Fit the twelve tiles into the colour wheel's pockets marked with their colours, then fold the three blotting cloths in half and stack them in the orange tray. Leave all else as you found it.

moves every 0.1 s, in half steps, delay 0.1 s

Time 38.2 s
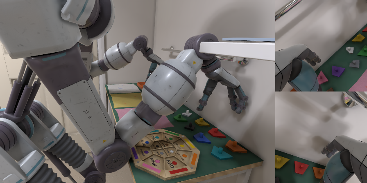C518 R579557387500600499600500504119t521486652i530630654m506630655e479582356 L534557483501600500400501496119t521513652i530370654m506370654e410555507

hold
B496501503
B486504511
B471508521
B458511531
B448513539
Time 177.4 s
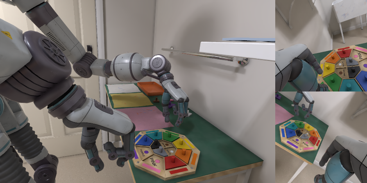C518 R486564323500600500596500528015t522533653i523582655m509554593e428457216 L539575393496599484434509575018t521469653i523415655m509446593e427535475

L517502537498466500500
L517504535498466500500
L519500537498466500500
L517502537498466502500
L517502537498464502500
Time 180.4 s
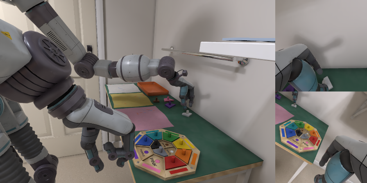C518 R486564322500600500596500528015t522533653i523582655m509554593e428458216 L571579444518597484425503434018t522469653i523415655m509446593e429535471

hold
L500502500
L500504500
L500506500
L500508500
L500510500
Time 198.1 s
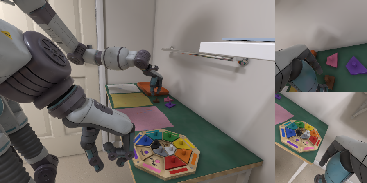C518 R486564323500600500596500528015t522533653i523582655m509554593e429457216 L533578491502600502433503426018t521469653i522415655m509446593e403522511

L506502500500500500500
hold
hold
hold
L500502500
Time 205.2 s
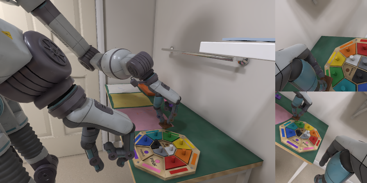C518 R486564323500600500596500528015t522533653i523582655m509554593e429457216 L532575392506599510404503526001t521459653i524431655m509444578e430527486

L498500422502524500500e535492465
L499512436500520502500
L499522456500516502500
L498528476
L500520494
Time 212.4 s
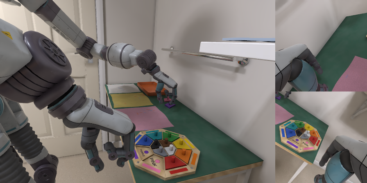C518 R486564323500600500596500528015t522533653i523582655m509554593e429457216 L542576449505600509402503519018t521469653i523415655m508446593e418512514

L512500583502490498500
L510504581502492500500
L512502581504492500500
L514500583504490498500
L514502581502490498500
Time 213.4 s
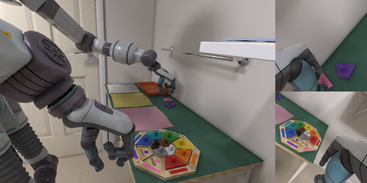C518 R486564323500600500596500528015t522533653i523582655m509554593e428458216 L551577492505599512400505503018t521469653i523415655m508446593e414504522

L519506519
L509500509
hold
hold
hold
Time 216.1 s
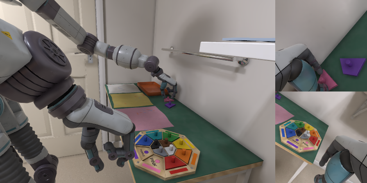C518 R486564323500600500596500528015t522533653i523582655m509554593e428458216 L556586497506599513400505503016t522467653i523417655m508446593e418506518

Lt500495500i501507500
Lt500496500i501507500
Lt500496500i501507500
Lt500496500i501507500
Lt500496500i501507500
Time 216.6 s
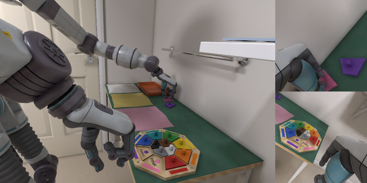C518 R486564323500600500596500528015t522533653i523582655m509554593e428458216 L556586497506599513400505503003t522460653i524427655m508446593e418506518

Lt499495500i500504500
Lt500497499i500505498m500500499
Lt500493498i501508497m501500497
Lt501490496i502512495m501501496
Lt501489497m500500496
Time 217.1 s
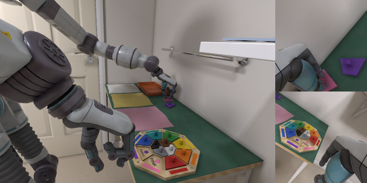C518 R486564322500600500596500528015t522533653i523582655m509554593e428458216 L556586497506599513400505503000t521458653i524430655m509446591e418507518

Lt502487496i502512496m500500496
Lm500500496
Li502512496m500500496
Li502513496m500500496
Lm500500496
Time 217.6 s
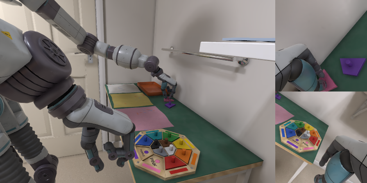C518 R486564323500600500596500528015t522533653i523582655m509554593e428458216 L556586497506599513400505503000t521458653i524431655m509446585e418506518

Lm500500496
hold
Lm500499498
hold
Lm500498498
L500498500
L500492500
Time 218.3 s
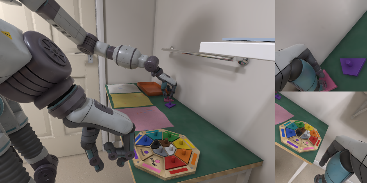C518 R486564323500600500596500528015t522533653i523582655m509554593e428458216 L556586497506599513400505503000t521458653i524431655m509444579e418506518

L500480502
L500462500
L500450494
R500500500 L492458469500504500500
L486474443500508500500e497494508
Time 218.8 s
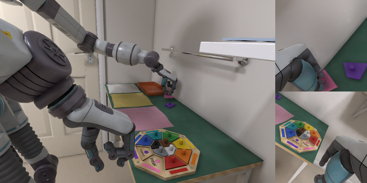C518 R486564323500600500596500528015t522533653i523582655m509554593e428458216 L556578496506599513400506503000t521458653i524431655m509444578e417504520

L480488427498510500500
L482494425498512500500
L480500423498512502500
L478502423498512502500
L480500421498512500500
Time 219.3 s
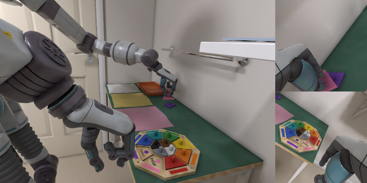C518 R486564323500600500596500528015t522533653i523582655m509554593e429457216 L550576477507599512401505513000t521458653i524431655m509444578e416505520

L480500421498512500500
L480498421496512500500
L480498423498512500500e507508489
L480500423498512500500e509508487
L480502421498512500500t503487497e509512483
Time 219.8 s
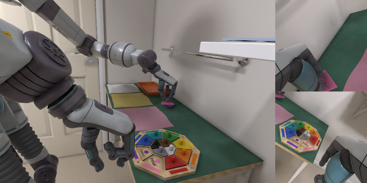C518 R486564323500600500596500528015t522533653i523582655m509554593e429458216 L545575456509599510403506524000t521458653i524431655m509444578e417509517

L480500423496512502500
L478500421496512502500
L480500423498510500500
L480502421498512500500
L480500423498512500500
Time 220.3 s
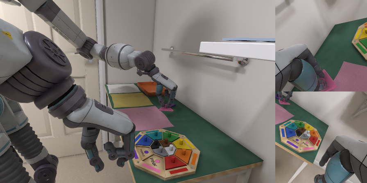C518 R486564323500600500596500528015t522533653i523582655m509554593e428458216 L540576435509599507406506534000t521458653i524431655m509444578e419513512

L480498423498512500500
L480500421498512500500e518512477
L480500423498512500500e520510476
L480500423498512500500e518512473
L480498423498512500500e518514471
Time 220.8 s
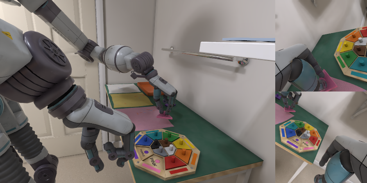C518 R486564323500600500596500528015t522533653i523582655m509554593e429458216 L534576414509599504410507544000t521458653i524431655m509444578e423517506

L480498421498512500500e518514469
L480500423498510502500e518516467
L480500423496510500500e519514464
L478502421496512500500
L480500421498512500500
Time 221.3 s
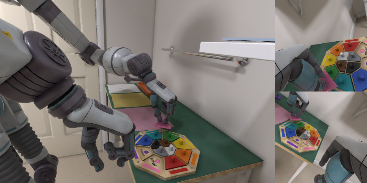C518 R486564322500600500596500528015t522533653i523582655m509554593e428458216 L529576393509600501415507553000t521458653i524431655m509444578e428521497

L480498423498512500500
L480500423498512500500
L480500423498512500500
L480500421498512500500
L478500423498512500500
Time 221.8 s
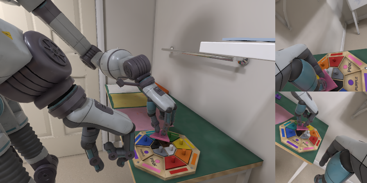C518 R486564323500600500596500528015t522533653i523582655m509554593e428458216 L524575373509600499422508562000t521458653i524431655m509444578e433525486

L480500421498512500500e523506458
L480502425498510500500
L485512439498508500500
L489524459498506500500
L494526480498504500500
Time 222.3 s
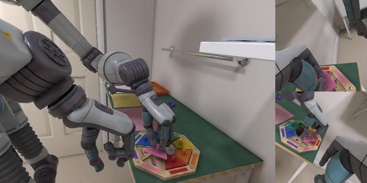C518 R486564322500600500596500528015t522533653i523582655m509554593e428458216 L519577354509600497428508569000t521458653i524431655m509444578e438527475

L498522494
Lt504487496
L500504500
hold
hold
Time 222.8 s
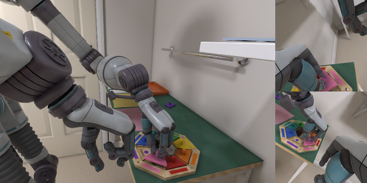C518 R486564323500600500596500528015t522533653i523582655m509554593e428458216 L518581352509600496429509569000t523457653i524431656m509444578e437529473

hold
L498500500502502500500
L496502500502504498500
L496502500502506498500
L496504500502506498500
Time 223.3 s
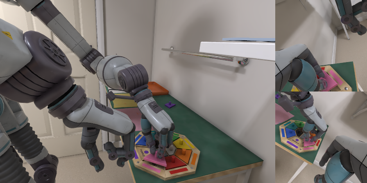C518 R486564323500600500596500528015t522533653i523582655m509554593e428458216 L518581352510599497430509571000t523457653i524431656m509444578e437529473

L496502500504506498500
L494504500504506498500
Lt501488496
L498504500500502500500
L500506500500502500500
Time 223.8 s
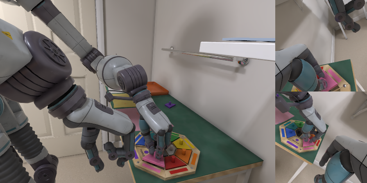C518 R486564323500600500596500528015t522533653i523582655m509554593e428458216 L517582353511599499433508574000t523458653i524431656m509444578e438528474

L500508500
L500508500
L500506500
L502502504
L502500506
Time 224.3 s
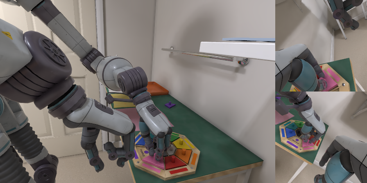C518 R486564323500600500596500528015t522533653i523582655m509554593e428458216 L517584353511599499434508575000t522458653i524431656m509444578e438528473

L502500506
L500502502502500500500
L500504500506500498500
L498506496510500495500
L498506496510500493500
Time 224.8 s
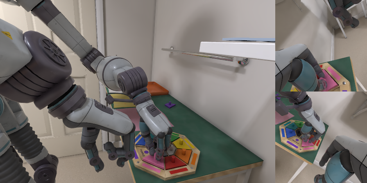C518 R486564323500600500596500528015t522533653i523582655m509554593e428458216 L517584353513599501434507575000t522458653i524431656m509444578e438528473

L498506496510500493500
L498506494510500495500
L498504496508500495500
L498504498504500498500
hold
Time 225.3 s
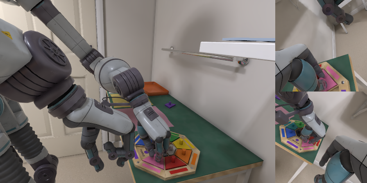C518 R486564323500600500596500528015t522533653i523582655m509554593e428458216 L517585353518598509435505575000t522458653i524431655m509444578e438529470

hold
Lt501494498i501506498
Lt501500500i500501500
Lt500501500i500499500
L500502500
Lt500501500i500499500
Lt500501500i500499500
Lt500505500i499495500m500500501
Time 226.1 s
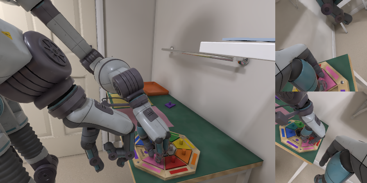C518 R486564323500600500596500528015t522533653i523582655m509554593e428458216 L517585353517598509435505575003t522460653i524429656m509444578e438529470

Lt500509500i498488499m500500502
Lt500509500i498488499m500502509
Lt500505500i499493499m500504508
Lm500501508
Lt500499500i500501500m500499505
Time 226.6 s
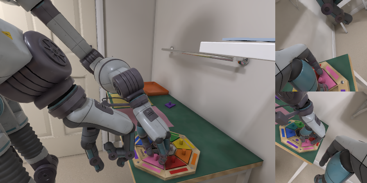C518 R486564323500600500596500528015t522533653i523582655m509554593e428458216 L517585353517598509435505575016t521469653i523417655m509447587e438529470

Lt500498500m500498505
Lt500497500m500500503
Lm500500502
hold
hold
L500492500
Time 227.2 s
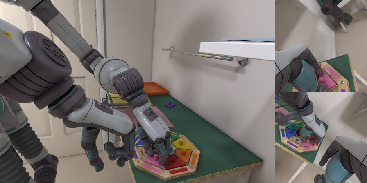C518 R486564323500600500596500528015t522533653i523582655m509554593e428458216 L517585353517598509435505575014t522466653i523418655m509446592e438529470

L500482500
L502462500e515486507
L502452506500496500500e517482511
L510458531500488500500e502488522
L517476559498480502500t500502500i500498500
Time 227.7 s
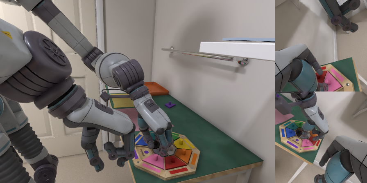C518 R486564323500600500596500528015t522533653i523582655m509554593e428458216 L517577354518598509433505574013t522466653i523418655m509446592e440527472

L520490575496474502500t500503500i500497500
L522496579496472500500
L522500579498472500500
L522502577498474500500
L522502579498474500500e473500534
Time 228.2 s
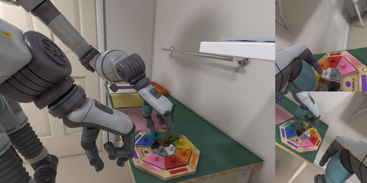C518 R486564323500600500596500528015t522533653i523582655m509554593e428458216 L523575373514599510417506556018t521468653i523415655m509446592e433528480

L520502579498472500500e474500532
L522500579498472500500e474500528
L522500577496472500500e474502524
L524498578496472500500e476500524
L520504579498472500500e478502522
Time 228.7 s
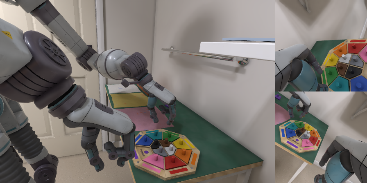C518 R486564323500600500596500528015t522533653i523582655m509554593e428458216 L528575394511599509406508533018t521469653i523415655m509446592e426528489

L520502579498472500500e479500520
L522500577498472500500e481500517
L524498578498472500500e483498517
L522502579498474500500e483498515
L522502579498474500500e485498515
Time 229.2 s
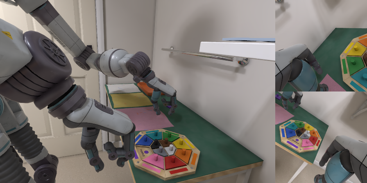C518 R486564323500600500596500528015t522533653i523582655m509554593e429457216 L534575415508599508401507508018t521469653i523415655m509446592e421528494

L520500579498472500500e487496515
L520502579498472500500
L524500576498472500500
L522502577496472500500
L522500579496472500500
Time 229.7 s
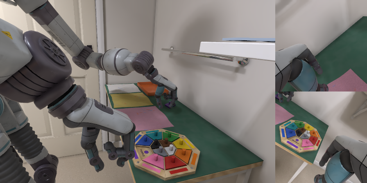C518 R486564323500600500596500528015t522533653i523582655m509554593e429458216 L540575436506600507402507482018t521469653i523415655m509446592e417527498

L520500579498474500500e499492512
L520500579498474500500
L522500579498472500500
L522500577498472500500
L522500577498472500500
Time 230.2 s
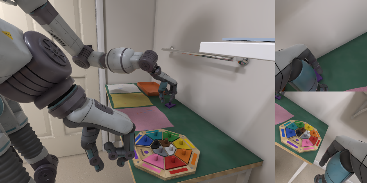C518 R486564323500600500596500528015t522533653i523582655m509554593e429458216 L545576457504600504409505458018t521469653i523415655m509446592e416526500

L522500577498474500500e510492503
L525504564498478500500e514490503
L526508552498484500500
L522512528500490500500
L517510513
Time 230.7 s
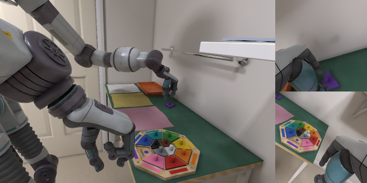C518 R486564323500600500596500528015t522533653i523582655m509554593e429458216 L552577474502600502419503441018t521469653i523415655m509446592e419524500

L510506503
hold
hold
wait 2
L500502500
L500506500
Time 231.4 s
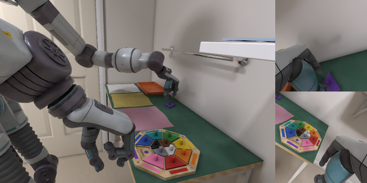C518 R486564323500600500596500528015t522533653i523582655m509554593e429458216 L553578475503600503420504440018t521469653i523415655m509446592e421524499

L500510500
L502510500
L502510500
L500510498
L500512498
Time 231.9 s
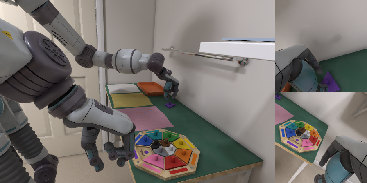C518 R486564323500600500596500528015t522533653i523582655m509554593e429458216 L554580475503600503420504440018t521469653i523415655m509446592e421525498

L500510500
L500510500
L500512500
L500512500
L500510502
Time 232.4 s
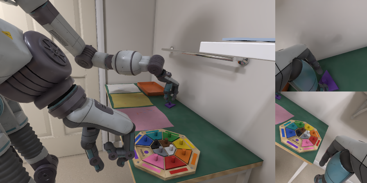C518 R486564323500600500596500528015t522533653i523582655m509554593e429458216 L554583474503600503420504440018t521469653i523415655m509446592e421525497

L500510500500502500500
L500510500
L500508500
L500504500
L500502500
